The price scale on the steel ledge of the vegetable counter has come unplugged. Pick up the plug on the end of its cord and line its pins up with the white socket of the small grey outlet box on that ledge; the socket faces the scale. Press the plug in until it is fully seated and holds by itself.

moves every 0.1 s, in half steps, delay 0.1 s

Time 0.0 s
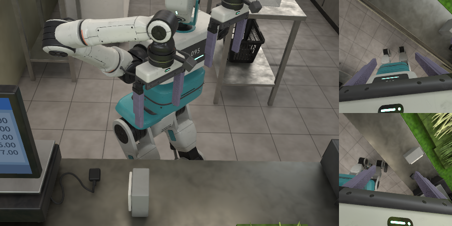C541 R500662431500600500427500431128e433618455 L550647486500600500428500431128e578599553

hold
R496500499498502500500
R492500500496504499500
R479500499492508500500
R467498497487512499490
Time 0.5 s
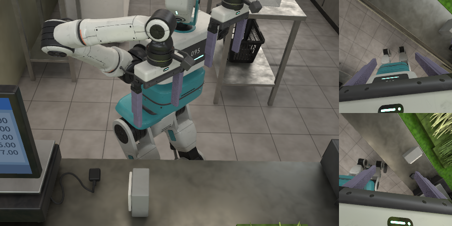C541 R499662431500600498426499433128e432619455 L550647486500600500428500431128e578599553

R456496496483518498500
R448496495478522495481e448524532
R441496495476524495500e444520550
R439496495476524495480e444518562
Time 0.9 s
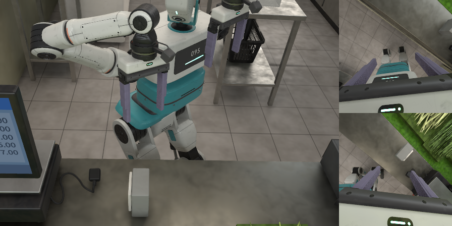C541 R489661430502599483417492445099e423624460 L550647486500600500428500431128e578599553

R439496495476524493500e448518569
R439494495477524491489e449520575
R438494496477524491500e453528572
R438494496475524491500e456530578
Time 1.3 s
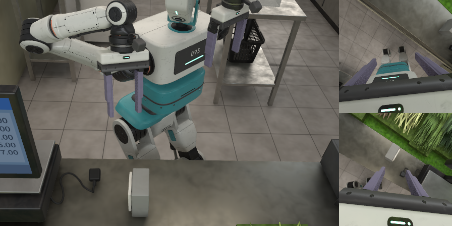C541 R475660429504594466408490462068e411629474 L550647486500600500428500431128e578599553

R439492495475522489500e462536576
R439492495477522489500e463550564
R442494497479520488500e468558550
R448494497481518488500e473560535
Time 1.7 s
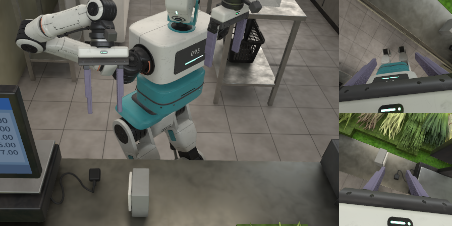C541 R462659428505586449402493480068e402638489 L550647486500600500428500431128e578599553

R456494498483516489500e480556521
R467496497488512492500
R477496497490508494500
R484498500495506497500
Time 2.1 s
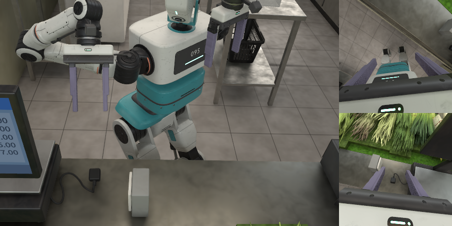C541 R453658428505579439400499490068e397650495 L550647486500600500428500431128e578599553

R490500500498504498500
hold
hold
hold
R502502500 L500502500
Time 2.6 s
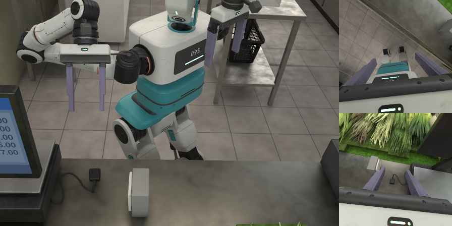C541 R452658428505578437400500493068e397653497 L550647486500600500428500431128e578599553

R500510500e500510500 L500510500e500508500
R500520500e500522500 L500522500e500522500
R500530500e500532500 L500532500e500534500
R500540500e500540500 L500538500e500540500
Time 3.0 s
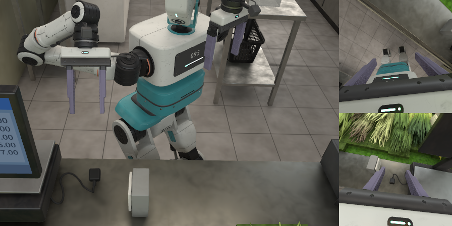C541 R452661428505578437400500493068e397655497 L550650486500600500428500431128e578601553

R500548500e498546500 L500546500e502542502
R500552500e498550502 L500552500e504542501
R500546500e498546502 L500548500e502542502
R500544500e500544500 L500544500e502542500
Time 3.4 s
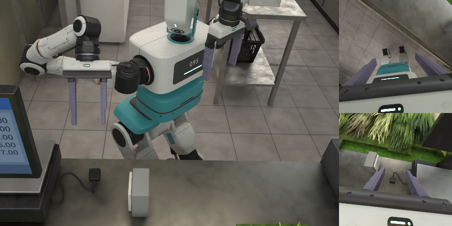C541 R452672428505578437400500493068e396665498 L550661486500600500428500431128e578610554

R500540500e500540500 L500540500e500542500
R500540500e500540500 L500540500e500542500
R500540500e500542500 L500540500e500542500
R500542500e500544500 L500542500e500542500
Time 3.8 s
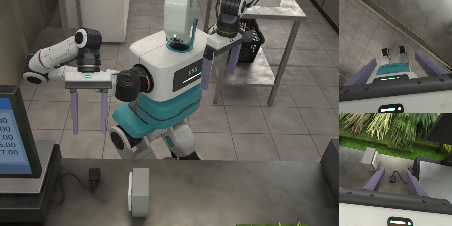C541 R452681428505578437400500493068e396674498 L550670486500600500428500431128e579619554

R500544500e500544500 L500544500e500542500
R500540500e500542500 L500542500e500542500
R500540500e500540500 L500540500e500542500
R500542500e500542500 L500540500e500542500
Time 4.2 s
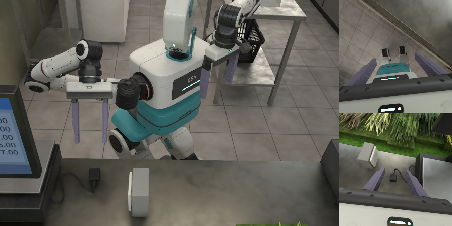C541 R452690428505578437400500493068e396683498 L550679486500600500428500431128e579628554

R500542500e500542500 L500542500e500542500
R500540500e500540500 L500540500e500542500
R500540500e500540500 L500540500e500542500
R500542500e500542500 L500542500e500542500
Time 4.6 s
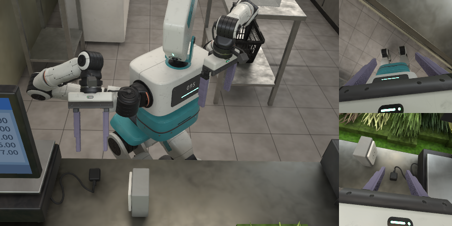C541 R452699428505578437400500493068e396692498 L550688486500600500428500431128e579638554

R500542500e500542500 L500542500e500542500
R500542500e500542500 L500542500e500542500
R500538500e500540500 L500540500e498542500
R500532500e502536498 L500534500e496542499
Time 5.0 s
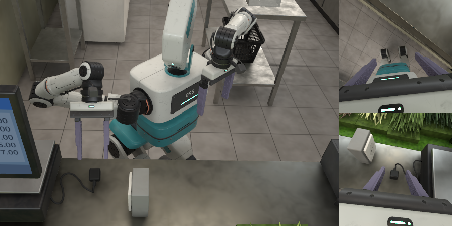C541 R452708428505578437400500493068e396702498 L550698486500600500428500431128e579647553

R500524500e502526498 L500522500e496534499
R500514500 L500512500e498518498
hold
hold
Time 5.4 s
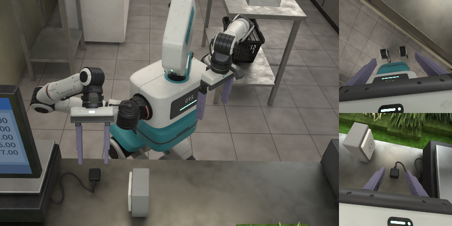C541 R452712428505578437400500493068e397707497 L550702486500600500428500431128e578654553

R502510498
R501520494
R502532491
R502540489
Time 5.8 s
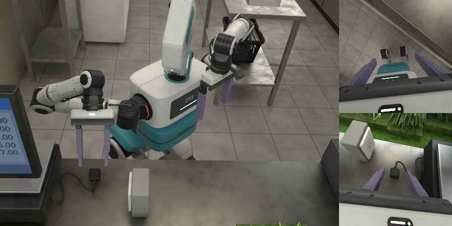C541 R452715427505578437400500493068e396709497 L550702486500600500428500431128e578654553

R502542489
R500536490
R499526494
R501518496
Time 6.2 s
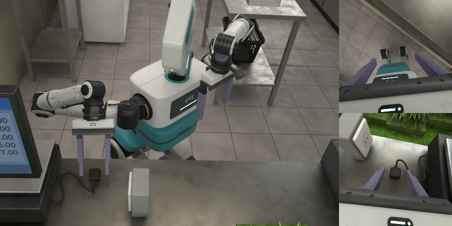C541 R452723425505578437400500493068e395714498 L550702486500600500428500431128e578654553

hold
hold
R498500500
R498500500500500500460
R500500500500500500460
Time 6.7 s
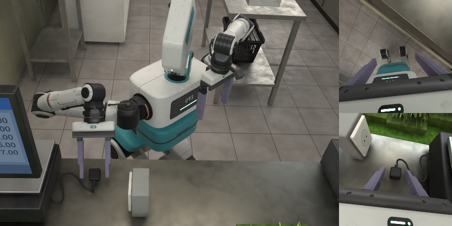C541 R452725424505578437400500493068e395715498 L550702486500600500428500431128e578654553

R500500500500500500460
hold
R500500500500500500460
R500500500500500500465
